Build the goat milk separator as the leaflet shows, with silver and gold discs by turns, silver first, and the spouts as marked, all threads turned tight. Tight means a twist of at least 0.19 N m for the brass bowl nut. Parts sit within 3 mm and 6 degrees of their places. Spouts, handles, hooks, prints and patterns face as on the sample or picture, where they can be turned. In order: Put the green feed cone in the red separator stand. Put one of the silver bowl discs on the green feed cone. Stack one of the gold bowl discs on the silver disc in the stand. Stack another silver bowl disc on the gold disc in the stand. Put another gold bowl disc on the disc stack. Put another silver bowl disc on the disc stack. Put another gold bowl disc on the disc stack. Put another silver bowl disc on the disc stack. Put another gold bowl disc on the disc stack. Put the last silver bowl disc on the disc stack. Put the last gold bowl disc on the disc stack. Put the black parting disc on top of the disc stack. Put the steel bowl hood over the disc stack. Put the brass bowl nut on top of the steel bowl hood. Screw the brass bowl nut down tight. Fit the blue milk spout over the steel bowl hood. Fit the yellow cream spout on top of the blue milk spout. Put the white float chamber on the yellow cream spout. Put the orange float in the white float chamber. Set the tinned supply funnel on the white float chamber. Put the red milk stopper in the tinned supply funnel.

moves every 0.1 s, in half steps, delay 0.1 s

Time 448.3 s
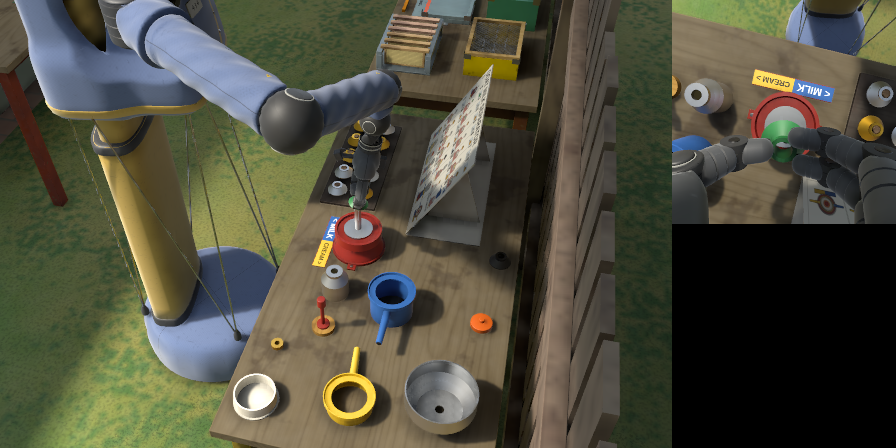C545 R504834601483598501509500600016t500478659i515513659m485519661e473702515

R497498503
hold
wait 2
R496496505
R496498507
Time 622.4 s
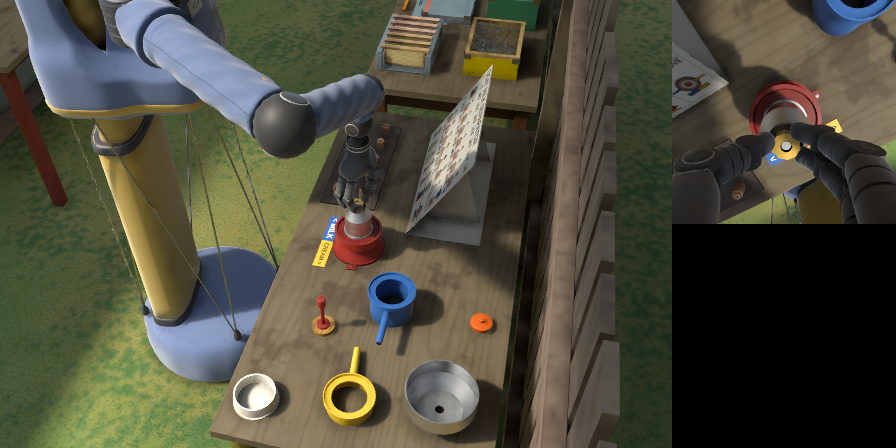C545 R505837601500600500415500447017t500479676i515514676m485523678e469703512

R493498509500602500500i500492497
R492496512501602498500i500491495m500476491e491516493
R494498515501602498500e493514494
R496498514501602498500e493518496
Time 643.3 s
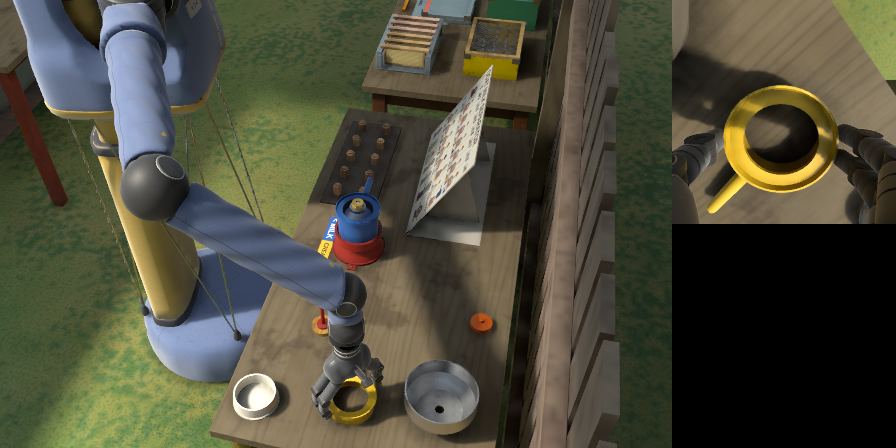C545 R496871473500600500414500449118t500427677i515567678m485567678e413712484

Rt500527501i500482501m500482501
Rt500527500i500479500m500478500
Ri500478500
R498494501500502500500
R499484504500506500500
R500468508500514500500
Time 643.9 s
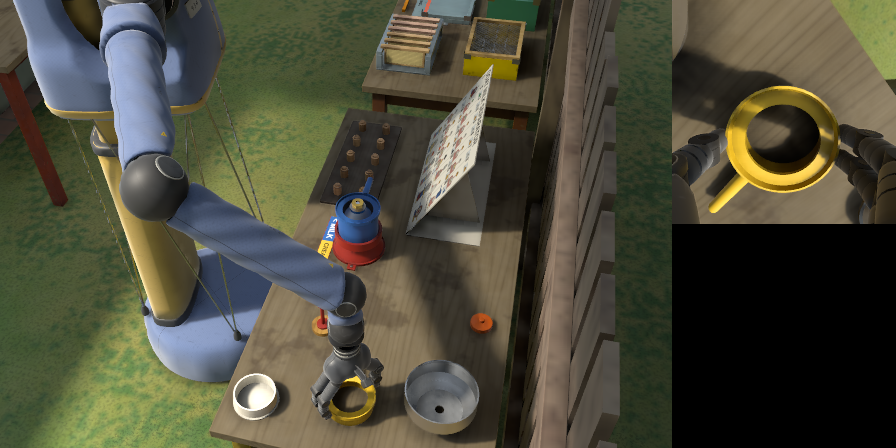C545 R496871473500600500413500450115t500429677i515566678m485567678e413712484

R500448523500530500500
R499434541500546500500
R501426563500558500500
R503426580500566500500
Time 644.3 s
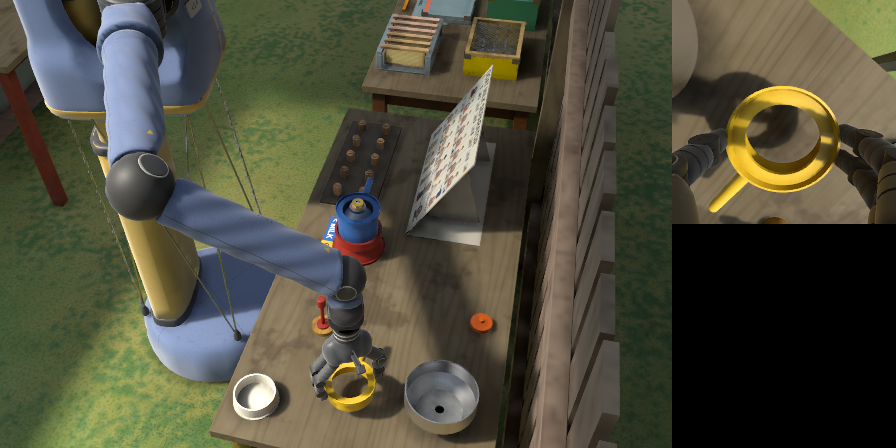C545 R496860479501600500404501473115t500429677i515566678m485567678e408709482

R504432592500572500500
R505440601500574500500
R506448605502576501500
R506452607502574501500e522494504
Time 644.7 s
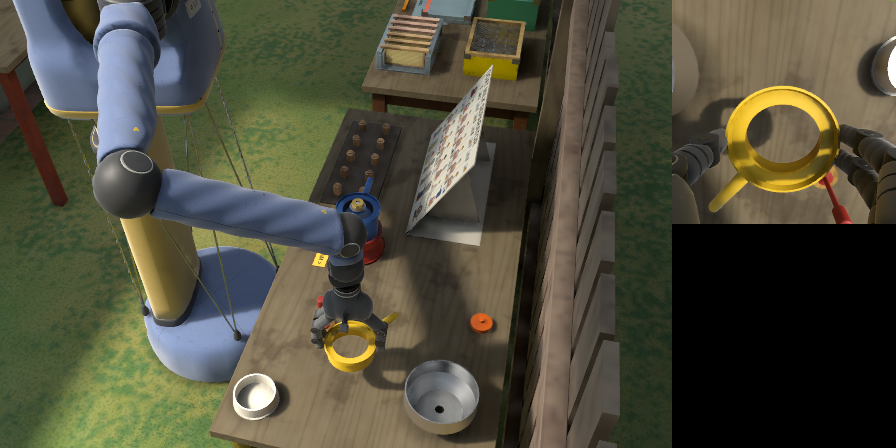C545 R498846501501600499405501531115t500429677i515566678m485567678e404707482

R506454607502572501500e526494505
R506456607502572501500e531496507
R504462607502572501500e533500507
R504464605502570501500e539496509
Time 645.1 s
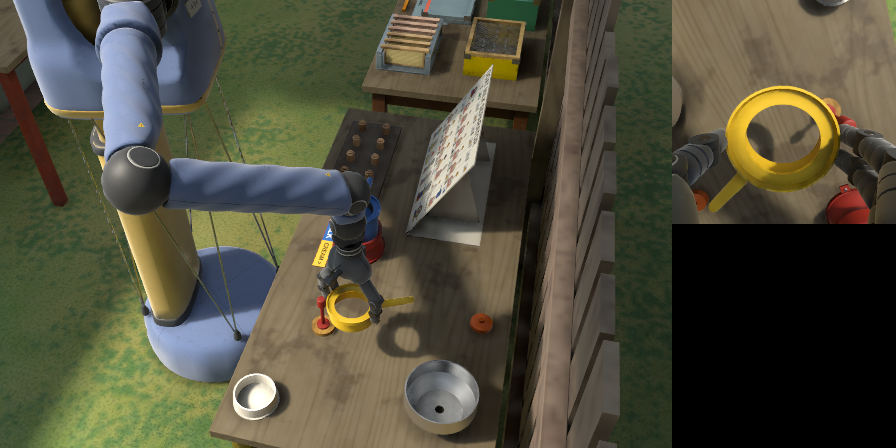C545 R499837523501600499433501574115t500429677i515566678m485567678e409706483

R504464605502572501500
R506464607502570501500
R504466607502570501500
R506466607502570501500
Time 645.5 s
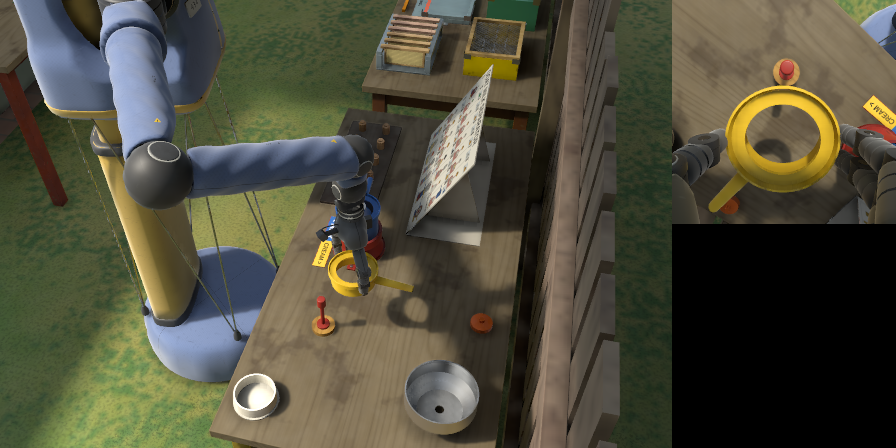C545 R500831544501600500478500598115t500429677i515566678m485567678e419706485

R504470607501572502500e566498522
R505470609500572500500e572494526
R503472609500572500500
R505472609502572501500
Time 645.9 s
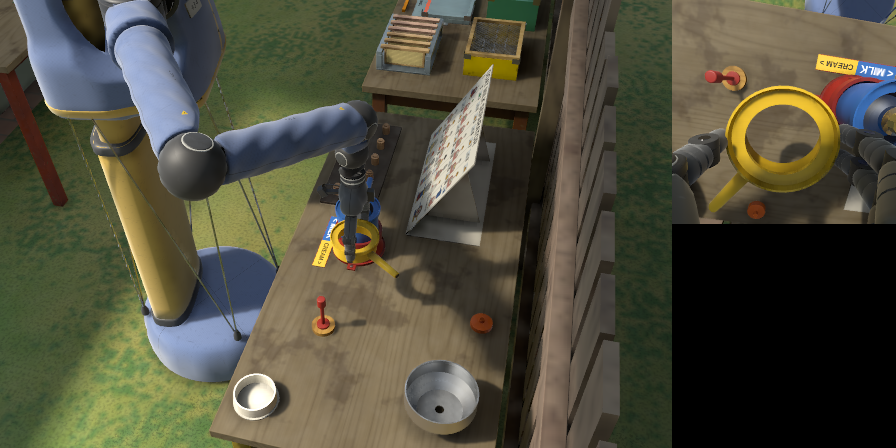C545 R502825566501600499530500596115t500429677i515566678m485567678e434705491

R503478609502570501500
R505480609500570500500e582506543
R503490609500570500500e586492549
R504502601502566501500e589468555
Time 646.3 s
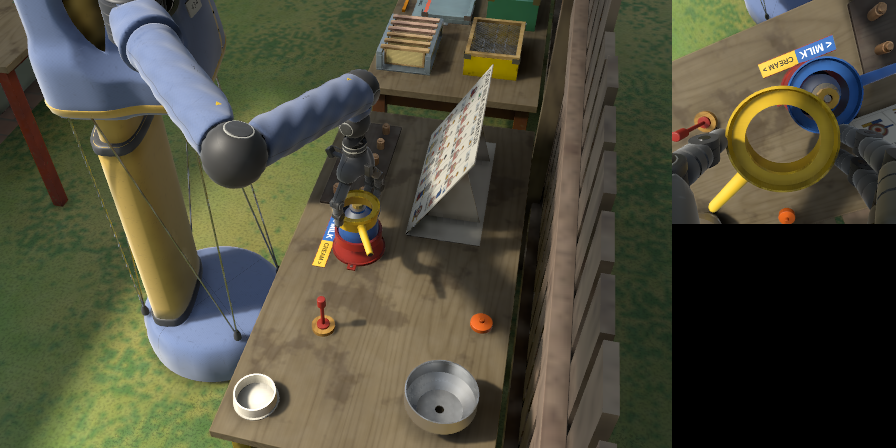C545 R503822589500600499572500569115t500429677i515566678m485567678e453705500

R502514583502558501500e578464555
R501524558500544500500e554488538
R499528535500528500500e526514518
R498526516502514499500e503522503
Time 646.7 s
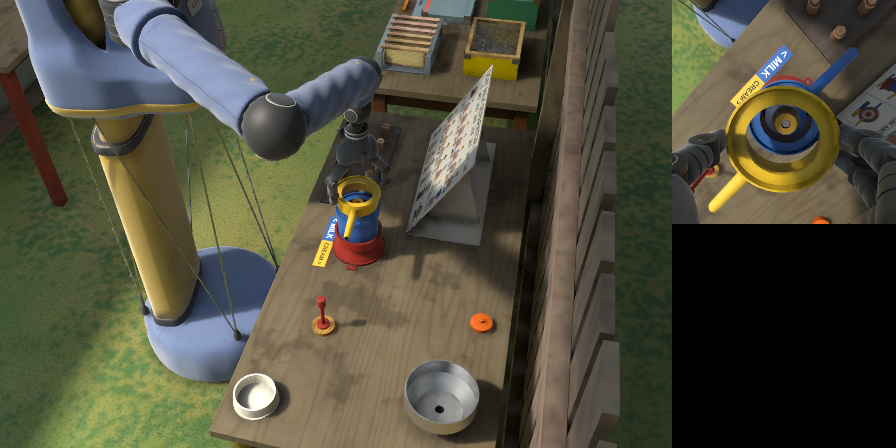C545 R504827602500600499591501542115t500429677i515566678m485567678e466702510

R496514505502506499500e495512496
R498504499
hold
hold
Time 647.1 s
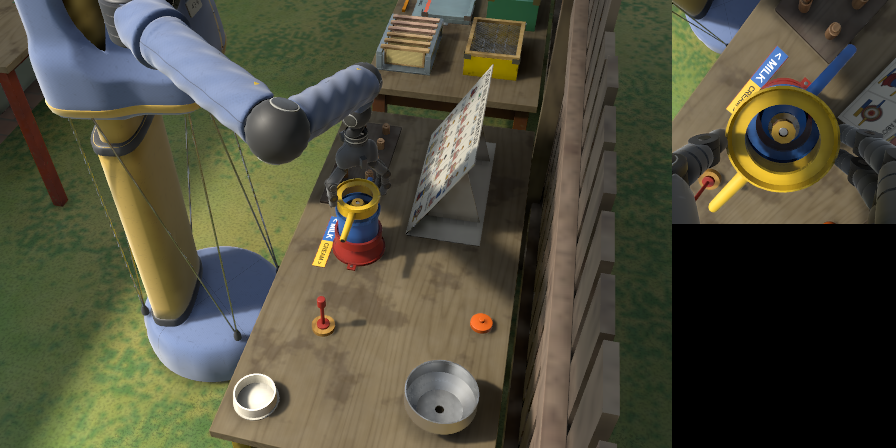C545 R504830602500600500592500539115t500429677i515566678m485567678e466703510

hold
R499502504496498499500
R496508505
R496512505496498499500
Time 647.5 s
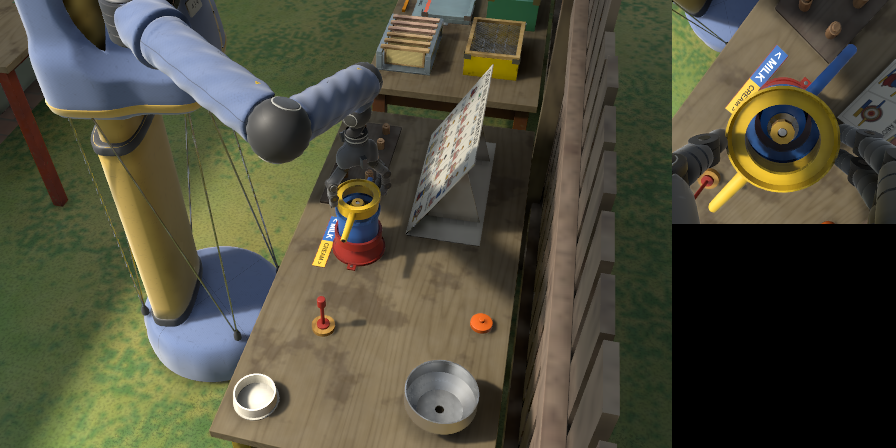C545 R504830602501600499592500540115t500429677i515566678m485567678e467704510

R498512501
R498510501
R498508501
hold
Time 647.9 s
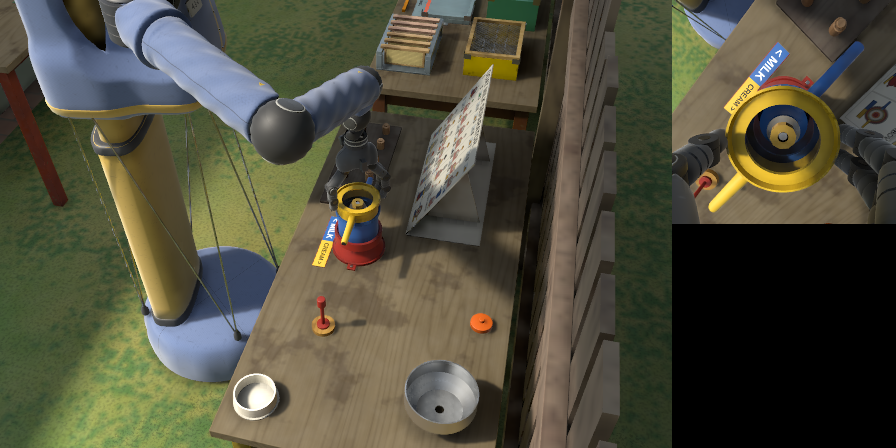C545 R504833602501600498591500541115t500429677i515566678m485566678e468706512

hold
R499502504t500520501i500484501m500484501
Rt500507501i500495501m500495501
Rt500499500i500501500m500501500
Rt500498500i500502500m500502500
Rt500497500i500503500m500503500
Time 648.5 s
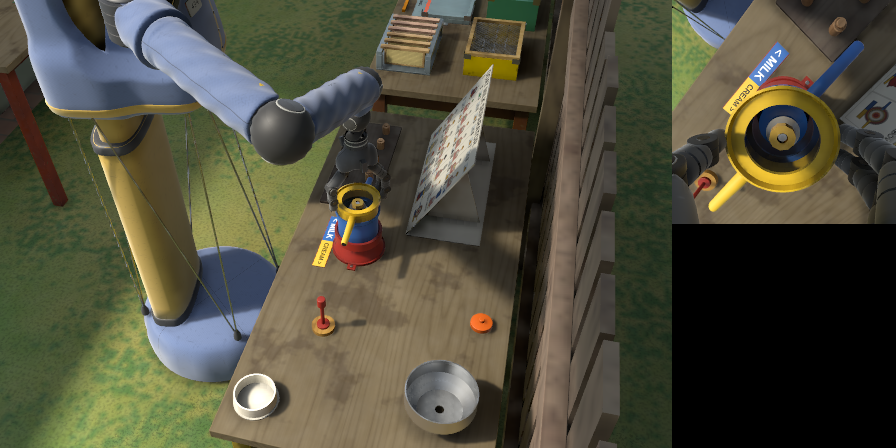C545 R504834602501600498591500541119t500427676i515568678m485568678e469706512

R498496501t500496500i500504500m500504500
R498482501i500506500m500505500
R496466499t500500501i500504500
R488452484t500502500m500502500
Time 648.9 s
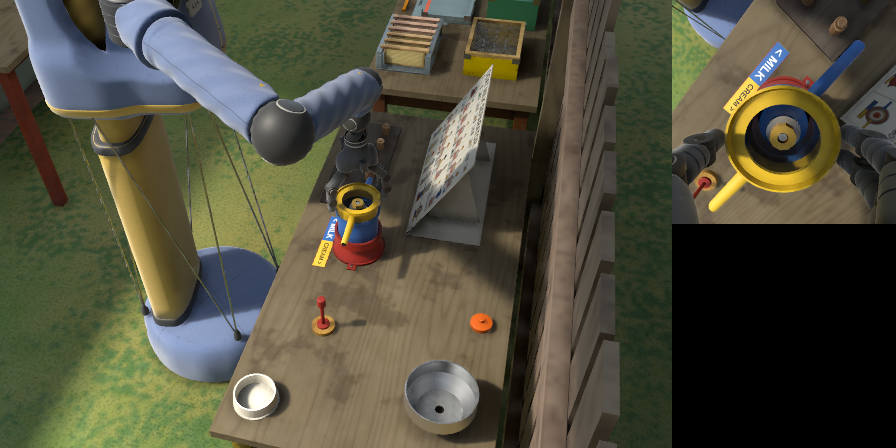C545 R504832602501600498591500541127t500422676i515572678m485572678e468704511

R477448463
R465458439
R456474419
R452490410
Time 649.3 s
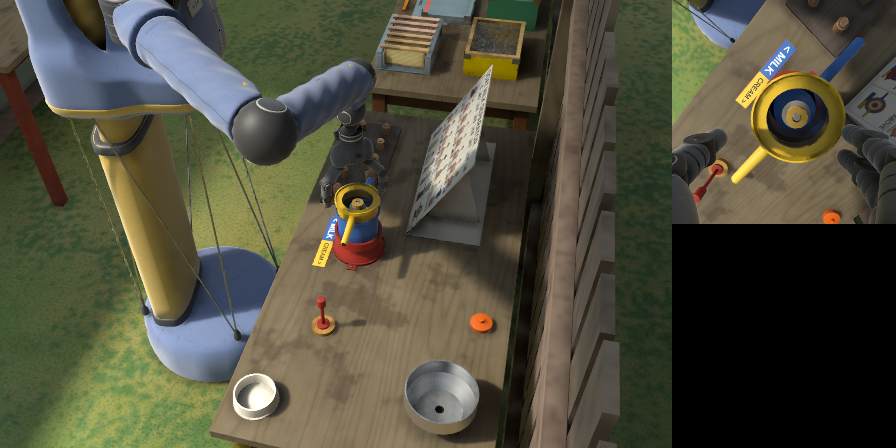C545 R499823592501600498591500541126t500425676i515573678m485573678e453701501

R451500408
R449508405
R449512405500500500500e381496449
R449514405
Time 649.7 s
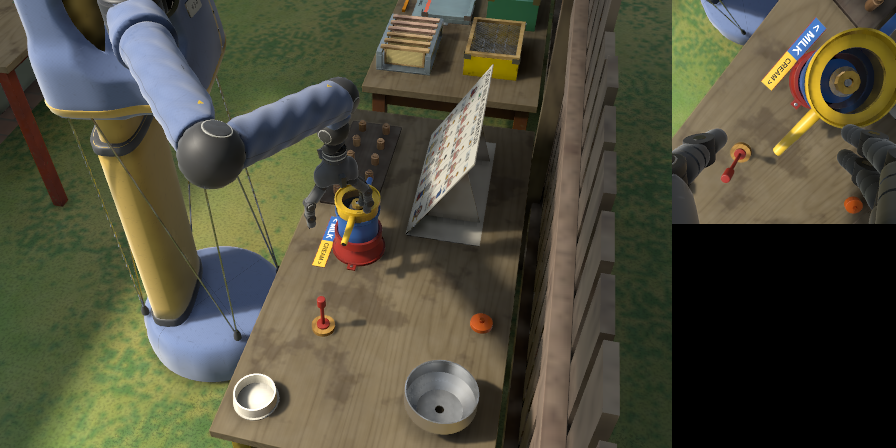C545 R490824575501600499591500541126t500425676i515573678m485573678e435702491

R449514407
R449518405
R451520406499500502500
R449520405
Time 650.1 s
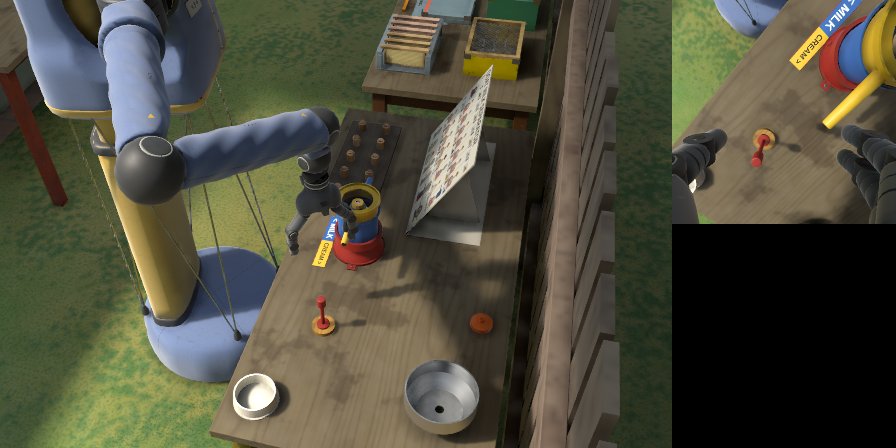C545 R478828552501600499591499541126t500425676i515573678m485573678e404704482

R449520407
R451522408
R450524410
R451524408
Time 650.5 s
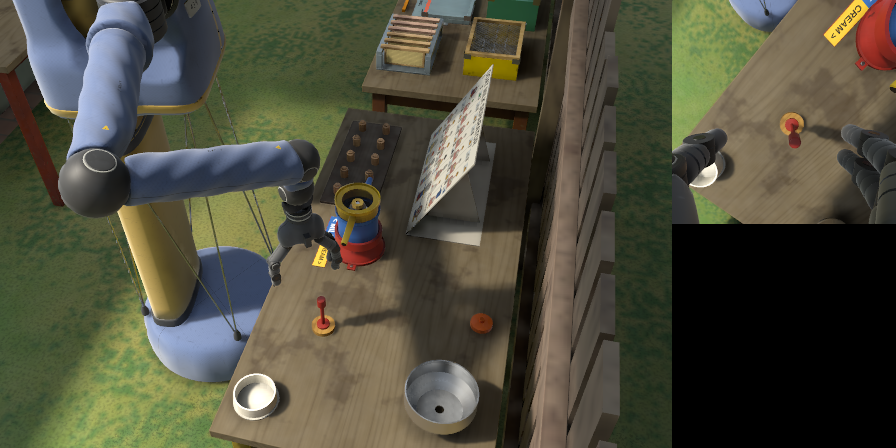C545 R468833532500600499591500541126t500425676i515573678m485573678e382705479

R449524407
R451526408
R453528408e423504508
R452532410500500500500e432506506
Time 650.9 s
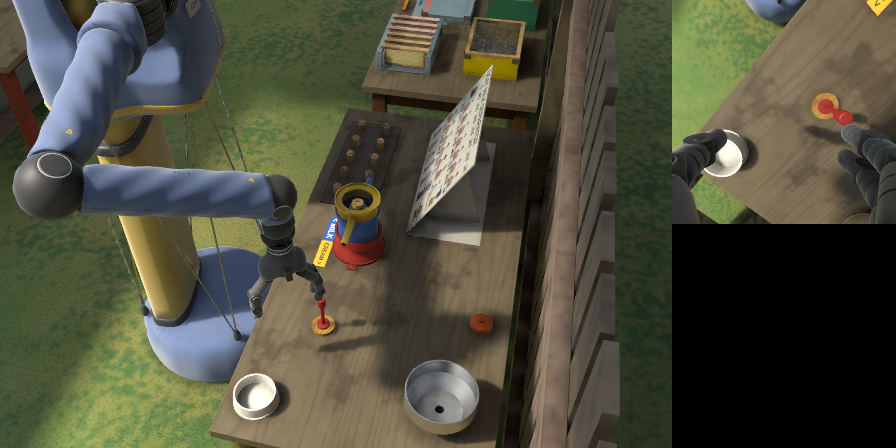C545 R458839513500600499591500541126t500425676i515573678m485573678e365706480

R452536412e442506507
R449540413e455500506
R453542415e467500506
R458550420e482500503
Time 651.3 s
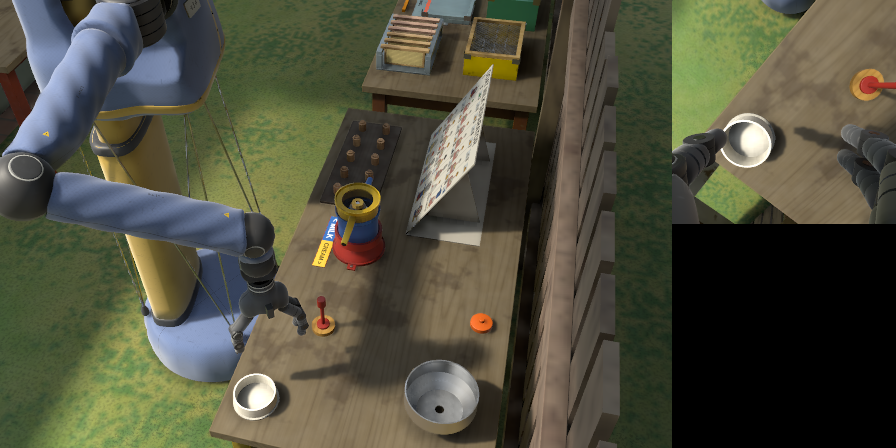C545 R448848494500600500591500541126t500425676i515573678m485573678e355706481

R462558427e496502501
R470560444e515502498
R479554463e524500496
R486540482
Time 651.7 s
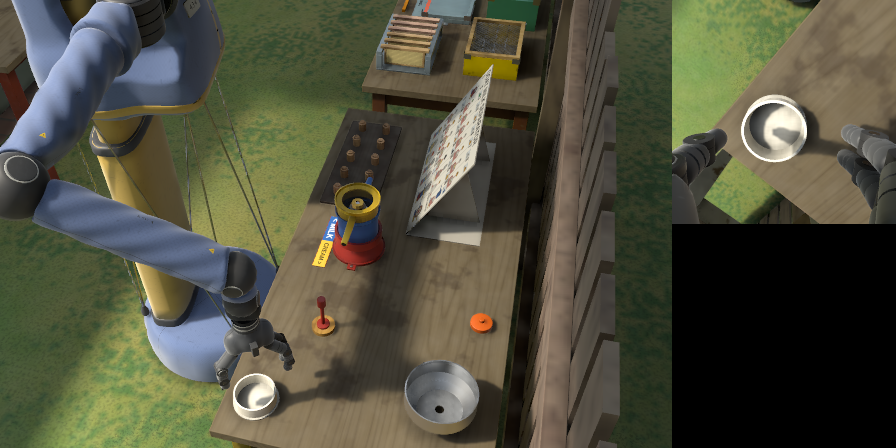C545 R441860480500600500591500541126t500425676i515573678m485573678e356707481

R493524494
hold
R498500501
hold
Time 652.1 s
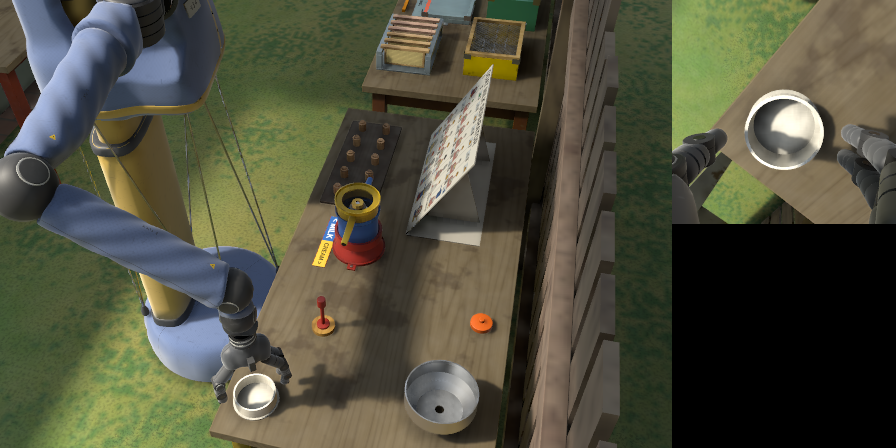C545 R440866478500600500591500541126t500425676i515573678m485573678e358707481

hold
R499508502t500505500i500495500m500495500
R499520502t500506500i500494500m500494500
R499526502
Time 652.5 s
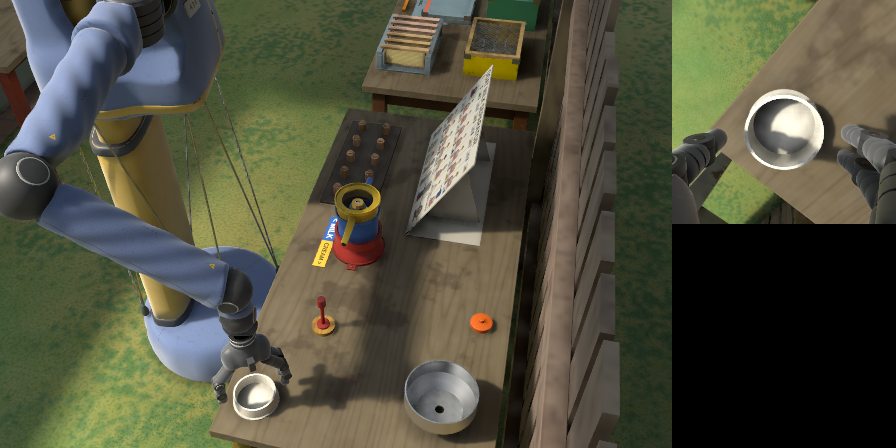C545 R440867478500600500591500541122t500427676i515571678m485571678e360707481

R501526502i500494500m500494500
R499520504t500502500i500494500m500494500
R497514503i500494500m500494500
R498506501t500503500i500494500m500494500
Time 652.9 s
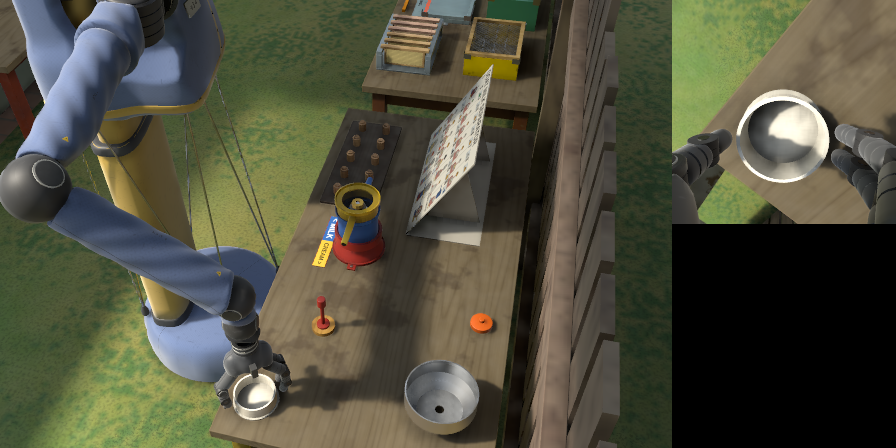C545 R440872478500600500591500541112t500431676i515565678m485565678e364707480

Rt500504500i500494500m500494500
R499496502t500504500i500494500m500494500
Rt500504500i500494500m500494500
Rt500504500i500494500m500494500
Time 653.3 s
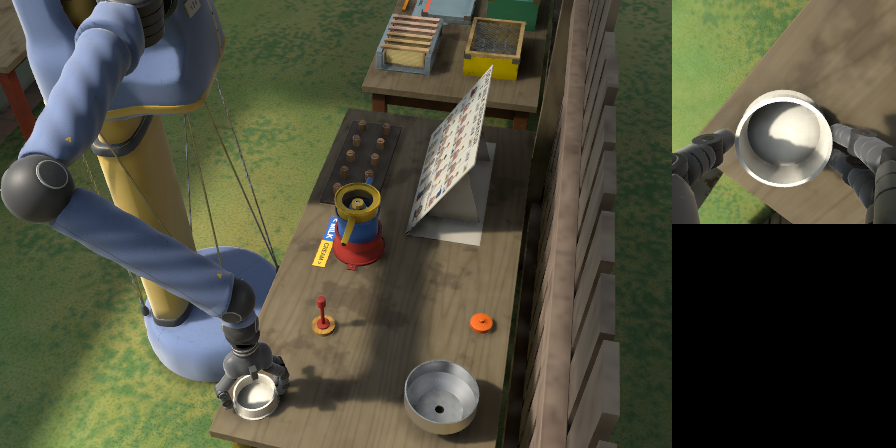C545 R440873478500600500591500541100t500435676i515558678m485557678e364707480

Rt500505500i500494500m500494500
Rt500500501i500500501m500494500
Rt500505500i500497500m500497500
Rt500511501i500493500m500494500
Rt500516500i500490500m500492500
Rt500514500m500491500
Rt500515500i500488500m500488500
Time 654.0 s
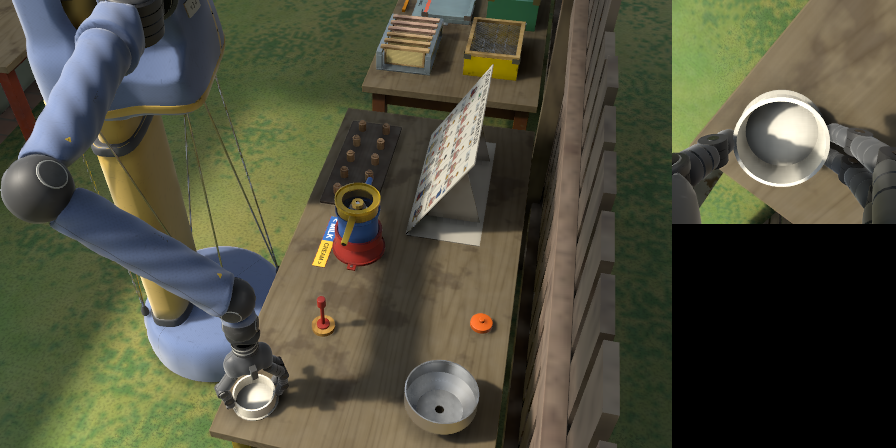C545 R440873478500600500591500541094t500438677i515555678m485554678e364707480

R499494504
R499484504
R500470506e494492498
R506448516500496500500
R510430530500494500500
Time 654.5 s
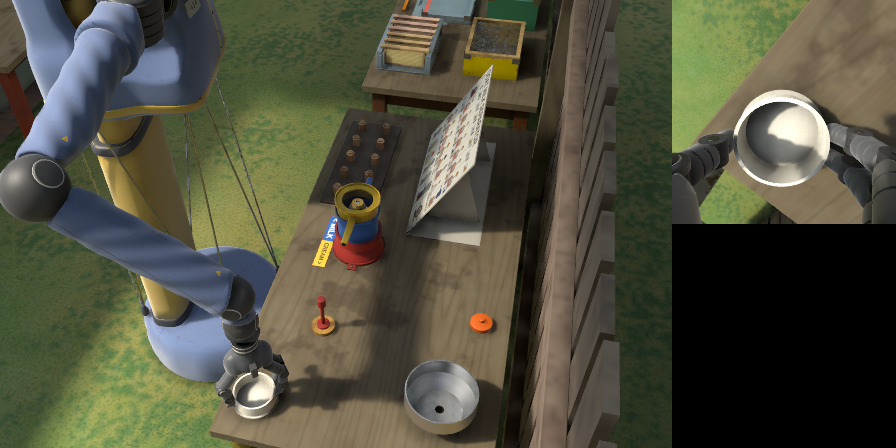C545 R441870478500600500591500541094t500438677i515555678m485553678e361706480

R522420549500492500500
R530420564499490502500
R539424577501490502500
R543432584502490501500
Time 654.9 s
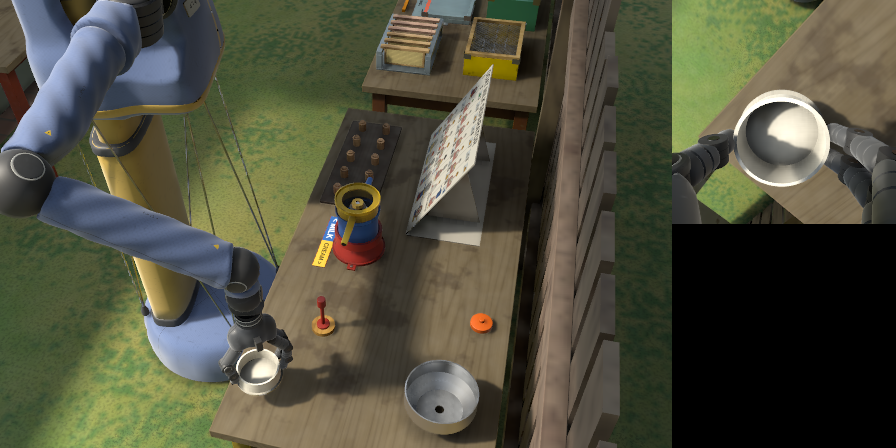C545 R446854489500600499588500547094t500438677i515555678m485553678e357704481

R544442591502490501500
R545448593500490500500
R546450596500490500500
R548452598502490501500
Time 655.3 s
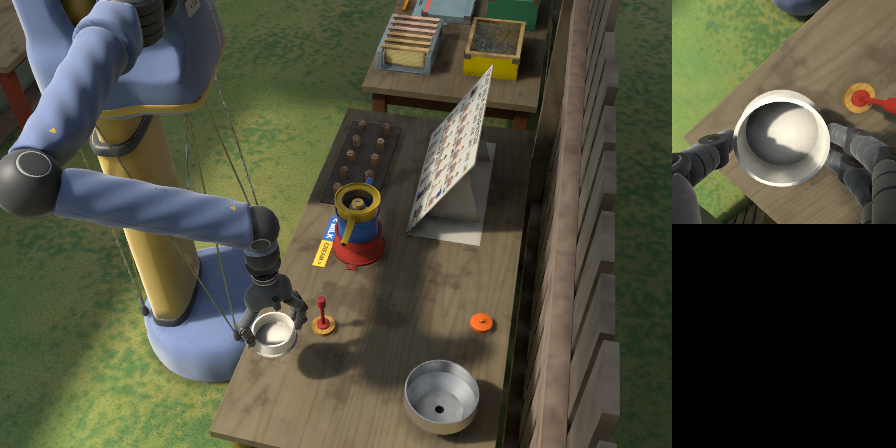C545 R454844505501600500585500552094t500438677i515555678m485553678e362704480

R545456600501490502500
R547460600499488502500
R548462598500488500500
R550464599502490501500
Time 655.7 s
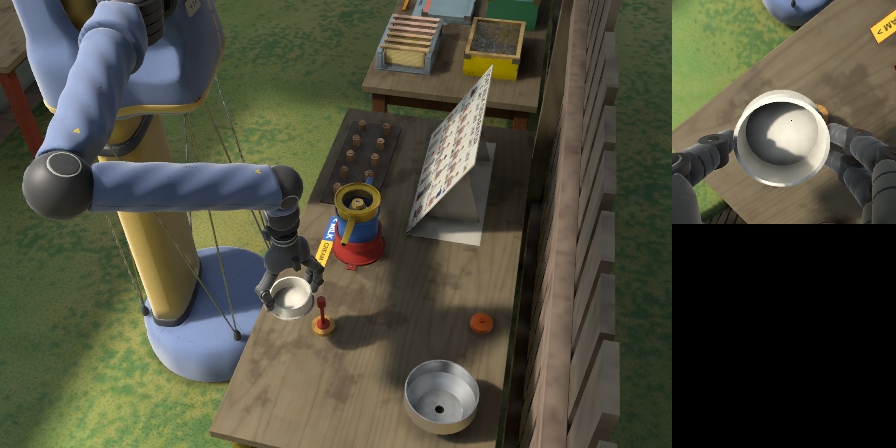C545 R464835525500600499581500559094t500438677i515555678m485553678e377705479

R547464600502490501500
R549466603500490500500e601500509
R549466601500490500500e606492515
R549466601500490500500
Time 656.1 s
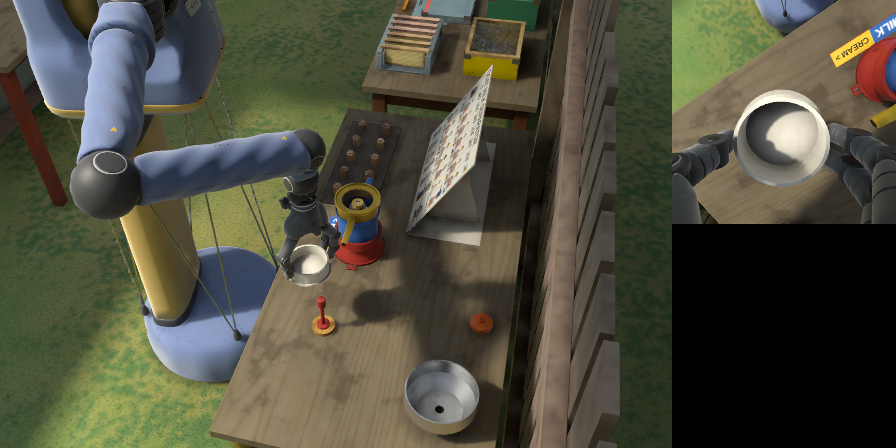C545 R475828545500600500576500565094t500438677i515555678m485553678e397707481

R549468603502490501500
R547472602502490501500
R549474603500490500500e614492538
R549474603500488500500e620470545
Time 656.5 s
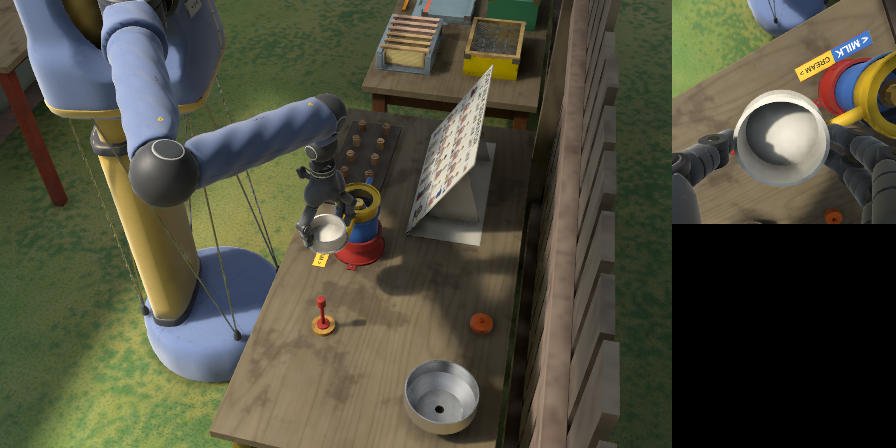C545 R485822566500600500572500570094t500438677i515555678m485553678e421706486

R551476603500488500500
R549480603502490501500
R544492597502490501500
R541500586501492498500
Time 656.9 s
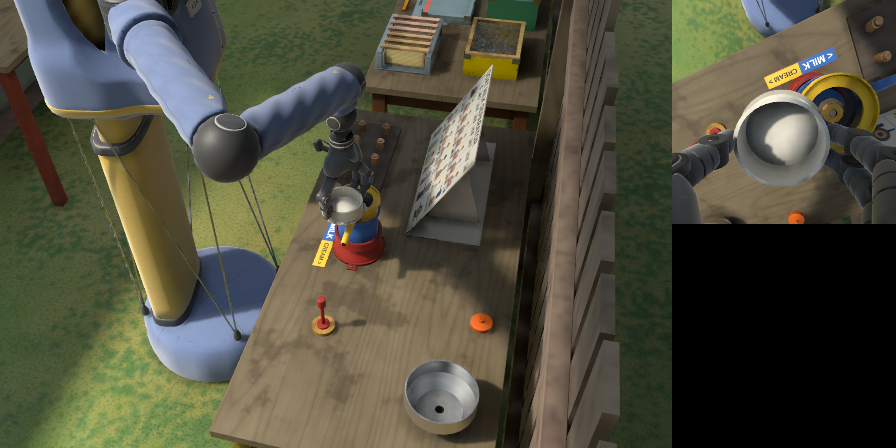C545 R496818587500600500566500575094t500438677i515555678m485553678e448701497

R530512566501494498500
R520518547500494500500
R511518528
R504512516
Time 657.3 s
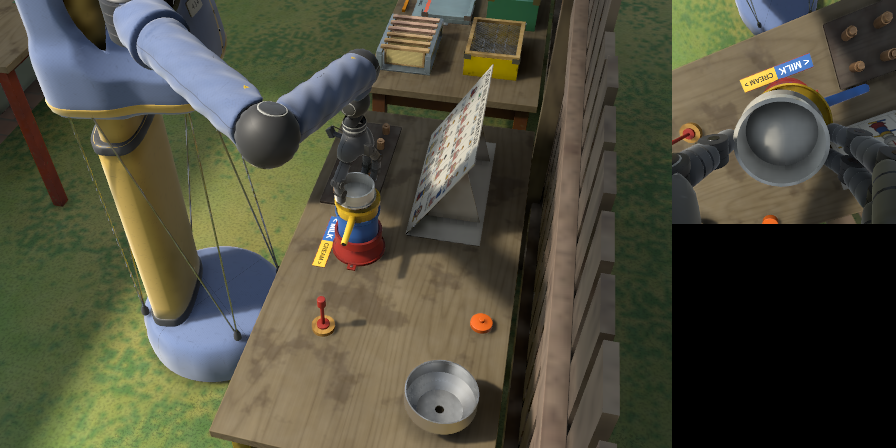C545 R503821601500600500562501578094t500438677i515555678m485553678e463704507

R500506506
Re507448506
Re507446506
Re507446504
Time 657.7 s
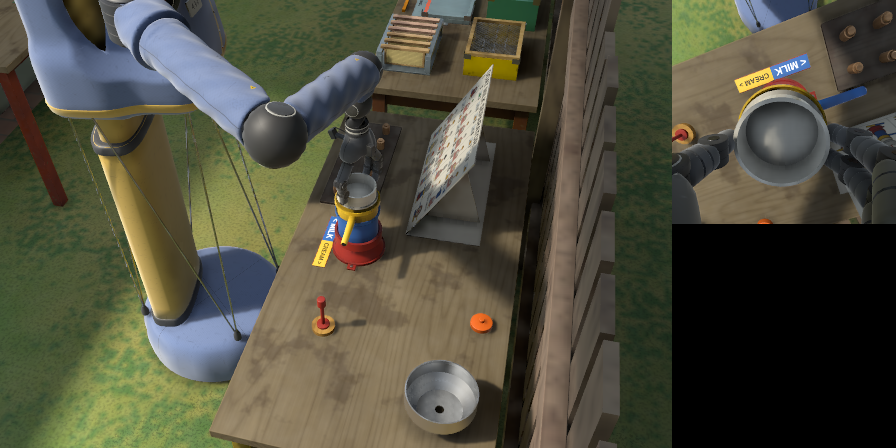C545 R504823603500600500561500579094t500438677i515555678m485553678e465705509

Re507446506
Re507446506
R498498501
R498502501e497496497
R498508501e500492500
R499510502e502488501
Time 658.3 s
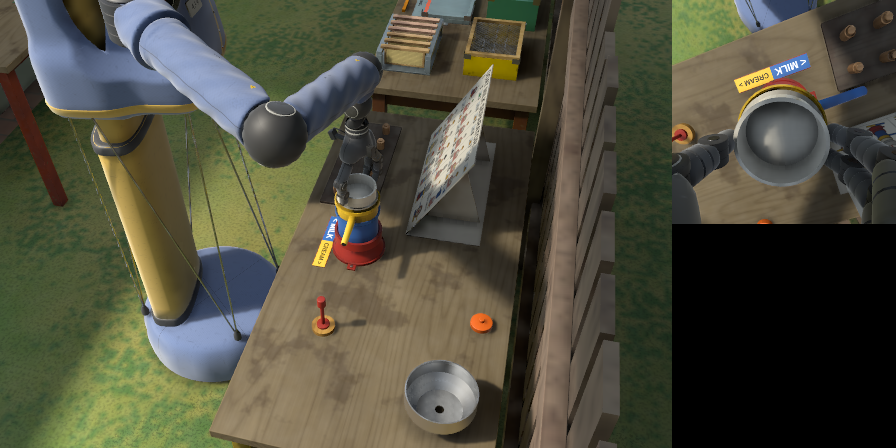C545 R504824602500600500561500579094t500438677i515555678m485553678e465704509

R498512501e500494500
R498510501e499494498
R498506501e497500497
hold
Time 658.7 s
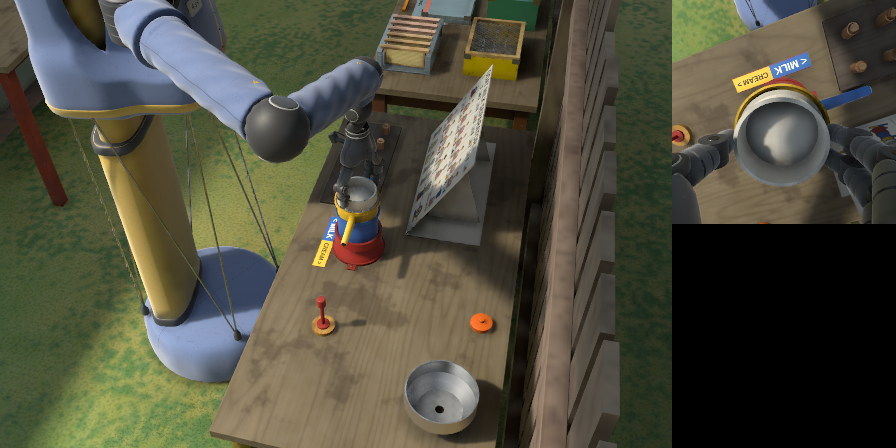C545 R504827602500600500561500579094t500438677i515555678m485553678e466703510

R497498503
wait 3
Rt500511500i500491499m500491499
Rt500504500i500497500m500497500
Rt500499500i500501500m500501500
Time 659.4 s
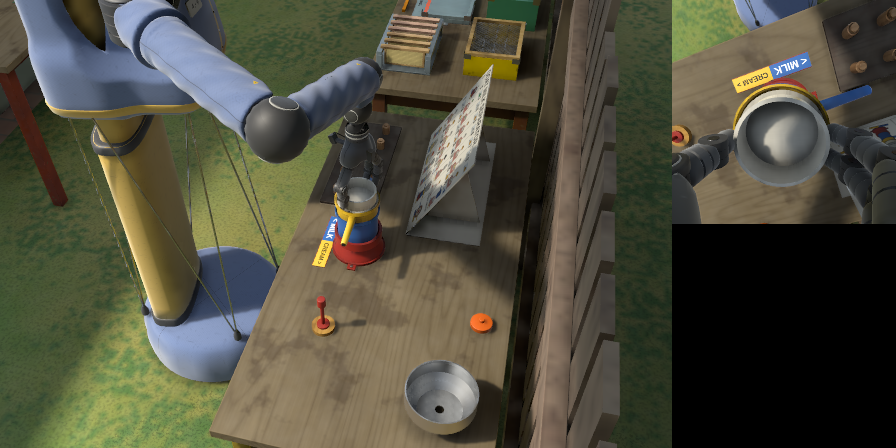C545 R504827602500600500561500579095t500437676i515555678m485554678e466703510

Rt500498500i500502500m500502500
Rt500497500i500504500m500504500
Rt500496500i500504500m500504500
Rt500495500i500507500m500509500
Rt500498500
Rt500501500
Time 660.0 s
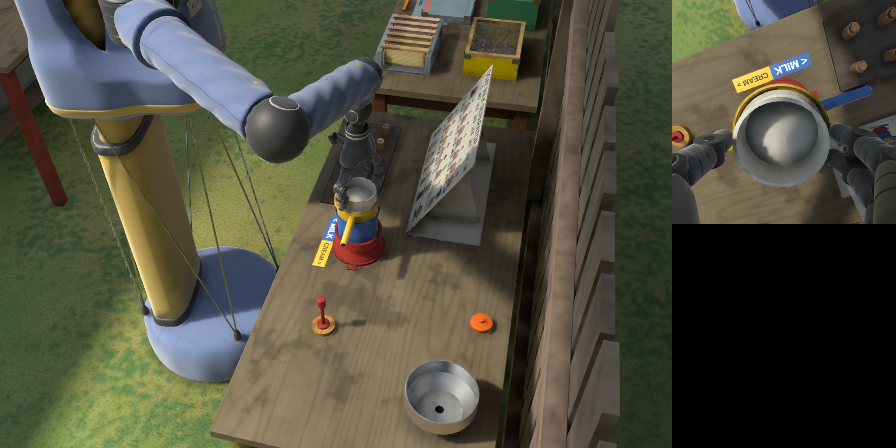C545 R504827602500600500561500579108t500432676i515562678m485562678e466703510

Rm500502500
R498496501t500502500
R498484501
R498470501
R499454504e495460496
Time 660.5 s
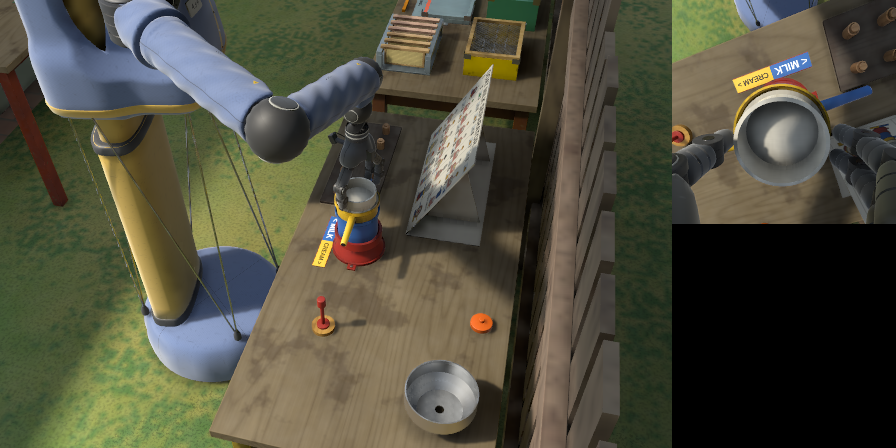C545 R504825602500600500561500579107t500434676i515564678m485564678e466702510

R497448503e498440499
R499462504e498454499
hold
hold
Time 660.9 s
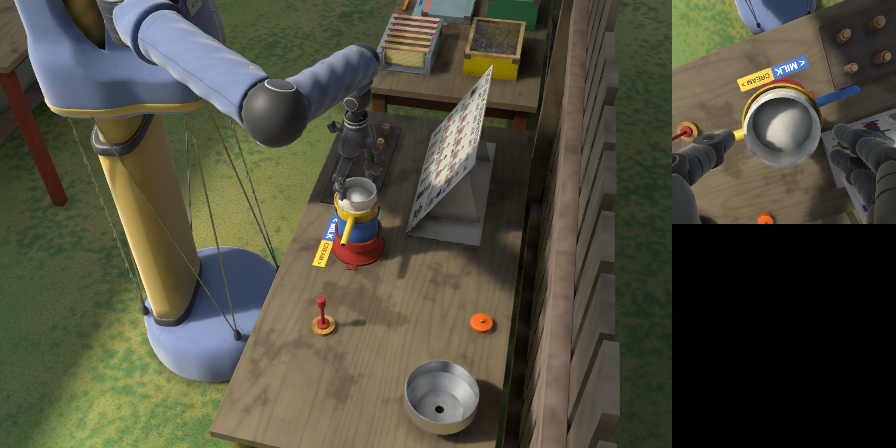C545 R504817602500600500561500579107t500434676i515564678m485564678e466693510

hold
hold
hold
hold
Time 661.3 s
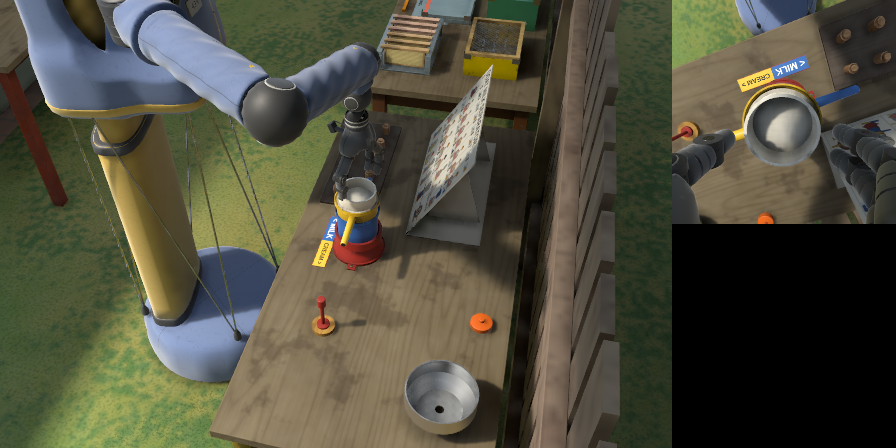C545 R504817602500600500561500579107t500434676i515564678m485564678e466693510

R498496506
hold
hold
R498498501
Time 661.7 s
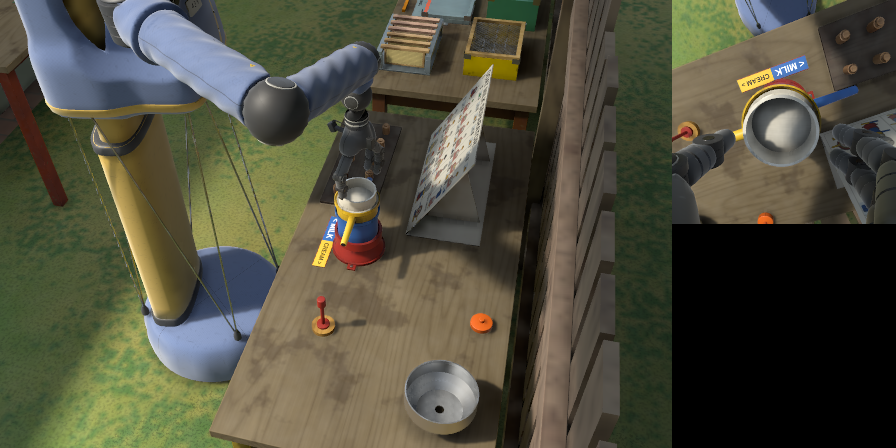C545 R504817603500600500561500579107t500434676i515564678m485564678e467693510

hold
R501494498500498500500t500509500i500492500m500492500
R508486494t500512500i500488500m500488500
R524486482498496501500t500511500i500488500m500488500
R541494465496492501500t500507500i500488500m500488500
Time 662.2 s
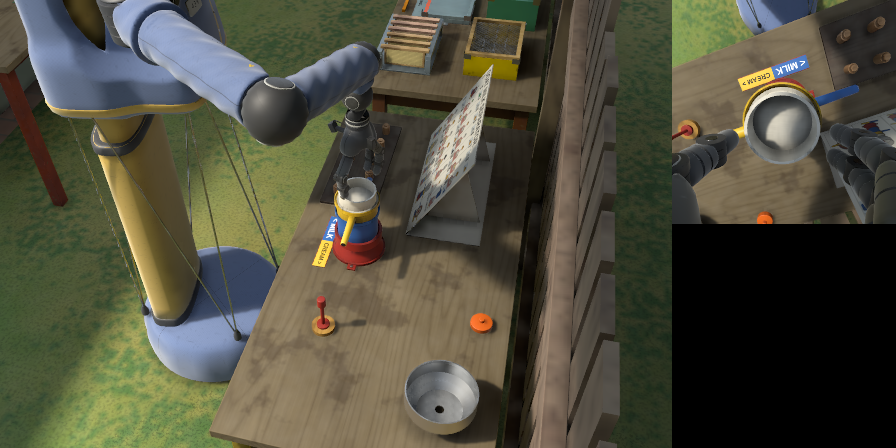C545 R506816601500600500561500580091t500443676i515556678m485556678e466692510

R559512450495490503500t500504500i500488500m500488500
R571530437495488505500t500504500i500488500m500488500e502508501
R577542432493488504500t500508500i500489500m500489500e514508510
R579544432491488502500t500512500i500495500m500495500
